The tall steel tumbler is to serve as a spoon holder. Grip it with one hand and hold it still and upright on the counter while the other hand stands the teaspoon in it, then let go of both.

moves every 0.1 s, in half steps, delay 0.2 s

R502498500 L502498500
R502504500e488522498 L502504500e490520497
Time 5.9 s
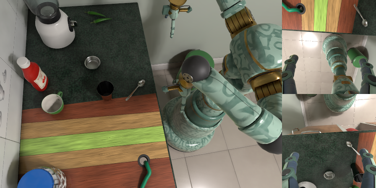C567 R539654384500600500516500401083t500451596i500549597e572623436 L540645305500600500483500599083t500550596i500451597e591614268

R502520500e472562499 L502520500e476554489
R502536498e463592496 L502538500e468582486
R502546500e463602494 L502546500e468592488
R502548500e469598492 L502548500e471590492
R504544500e472588489 L504544500e473584495
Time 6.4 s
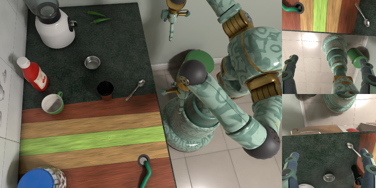C567 R539662384500600500516500401083t500450596i500549597e566640436 L540653305500600500484500599083t500550596i500451597e586630266

R504534500e481568490 L506534499e474576499
R504516501e489536493 L504516500e480550502
Re496510497 Le490520503
hold
hold
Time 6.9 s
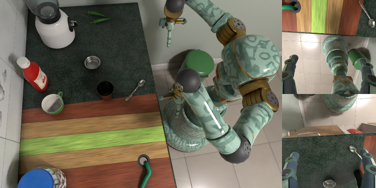C567 R539669384500600500516500401083t500450596i500549597e562655435 L540660305500600500483500599083t500550596i500451597e581645265

hold
R482508486493490509500e498500496 L496510517501494506500t500495500i500507500e499496504
R460516473486480518500e493506495 L492520533501486512500t500488500i500512500e497490508
R452520468482476520500 L487526544500482514500t500488500i500512500e498482512
R450522468480474521500 L484532548500480516500t500490500i500511500e492484517
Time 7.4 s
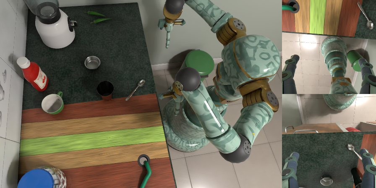C567 R535671381494600495523496403083t500450596i500549597e561655435 L539662308496600500479499598077t500544597i500457597e581644266

R450522468481474523500 L482534551500478518500t500493500i500511500
R450522468483474522500 L482536553502478518500t500495500i500511500
R450522468483474522500 L484536552502478518500t500495500i500511500
R452522468481476523500 L484538550500478520500t500495500i500511500
R452524468481476523500 L484538550500478520500t500493500i500505500
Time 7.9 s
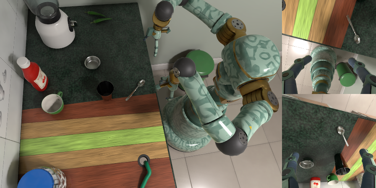C567 R521676373479595477546488412083t500450596i500549597e559660433 L534671321482598499462494592050t500533597i500472597e578642270

R452524468481474523500 L484538548500478518500t500492500i500505500
R452526468483474522500 L484540548502478518500t500492500i500504500
R452528468482474520500 L486542546502478518500t500497499i500508498e470520538
R452528468480476521500 L488544546500478518500t500482494i500528488
R452528468481476523500 L485546544500478518500t500493498i500509497
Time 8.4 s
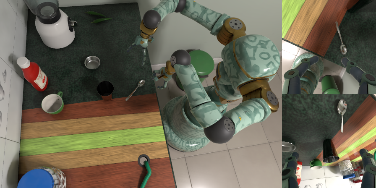C567 R505684363468582452570487430083t500450596i500549597e556669430 L529683336464593494444484581029t500522597i500482597e569645281

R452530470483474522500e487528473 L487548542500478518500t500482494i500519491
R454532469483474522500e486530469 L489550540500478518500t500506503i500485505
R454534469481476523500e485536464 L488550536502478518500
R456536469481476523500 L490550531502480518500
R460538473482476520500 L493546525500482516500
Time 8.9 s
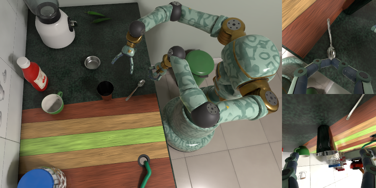C567 R491693355467565431587493451083t500450596i500549597e553678424 L524697348451586485431472567013t500514595i500490595e563651294

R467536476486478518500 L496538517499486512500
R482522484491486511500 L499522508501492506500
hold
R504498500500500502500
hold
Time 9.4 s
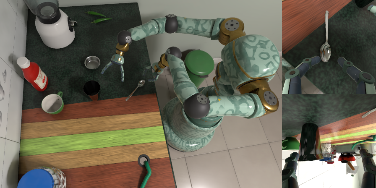C567 R483700350471553420594500465083t500450596i500549597e551685415 L522705352446581480427466560025t500518597i500483596e560655301

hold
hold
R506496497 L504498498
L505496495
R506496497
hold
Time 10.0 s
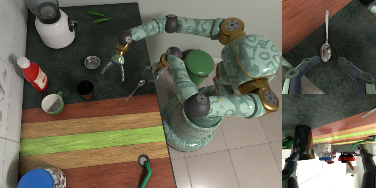C567 R483700350470553421594500465083t500450596i500549597e551685415 L523705352446582480427466560025t500518597i500483596e560655301

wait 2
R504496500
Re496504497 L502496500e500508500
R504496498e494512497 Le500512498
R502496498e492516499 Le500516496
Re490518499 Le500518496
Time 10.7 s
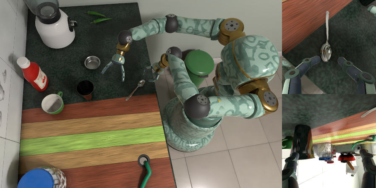C567 R483700350470553421594500465083t500450596i500549597e551686416 L523705352446582480427466560025t500518597i500483596e560656300

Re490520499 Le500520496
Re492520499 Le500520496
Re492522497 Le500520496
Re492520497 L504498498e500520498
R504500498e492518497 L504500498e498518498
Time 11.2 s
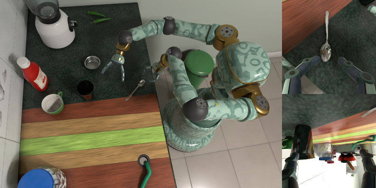C567 R483700350470553421594500465083t500450596i500549597e549692417 L523705352446582480427466560025t500518597i500483596e560661299

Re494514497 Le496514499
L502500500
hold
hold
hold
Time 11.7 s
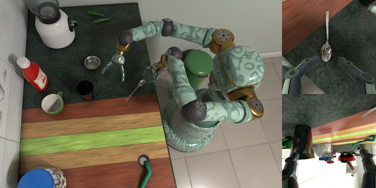C567 R483700350470553421594500465083t500450596i500549597e548694417 L523705352446582480427466560025t500518597i500483596e560664299

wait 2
R485504492494512503500 L498508496
R466510482491526507500 L491520493
R459512477491532507500 L487526492
R459512477489534507500 L489526491500502502500
R459512475489534507500 L491528493
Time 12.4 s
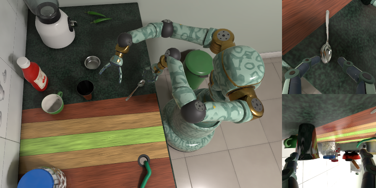C567 R478701348459548423589501454083t500450596i500549597e547696414 L521708351446582480427466560025t500518597i500483596e560666299

R461512475489532507500 L493528495
R462510472489532507500 L498524496
R462512468491530507500 L502520498
R459512465493520507500 L502516500
R459512463497510504500 L502514500
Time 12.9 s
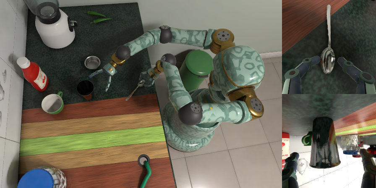C567 R465705341434537435570500429083t500450596i500549597e544697405 L519715350445581481428466561025t500518597i500483596e559670298

R466508466 L502512498
R477504475 L502508498
R492504487
R503500496
L502500502
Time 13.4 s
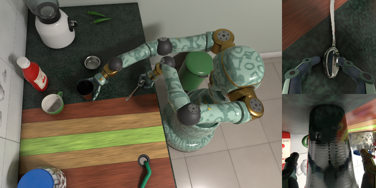C567 R455708333429534439565500424083t500450596i500549597e543695387 L519719350445581481428466560024t500518597i500483596e558672298

Li500499501
hold
hold
R508498503 Li500498501
L502500500
R508498503
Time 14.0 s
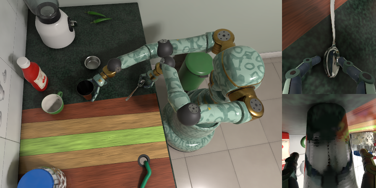C567 R455708333428534439565500424083t500450596i500549597e543695387 L519719350445581481428466560024t500518597i500483597e558672298

Li500497501
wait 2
Rt500505500i500495500 L502502500t500494500i500504501
Li500504500
Rt500505500 L502504500i500505500
Rt500504500i500496500 L502504500t500494500i500505500
